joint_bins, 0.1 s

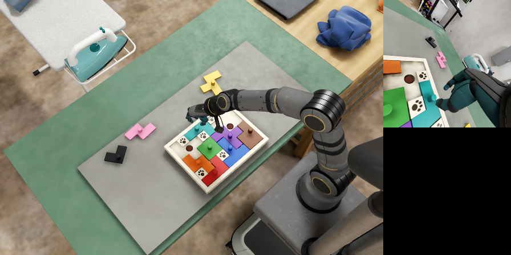R joints -1 18 11 114 30 15 -47, 509 134 100, 2 -1 -100, 87 50 1, 14, tips 12 21 104, 13 58 105, 5 37 62. Torso joints 564. Base. Camera 4 559 1323, 36 -29 -89, -66 -75 -3

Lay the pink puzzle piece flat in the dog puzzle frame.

128 128 128 128 128 128 128 45 128 128 128 128 128 128 128 128 128 128 128 128 128
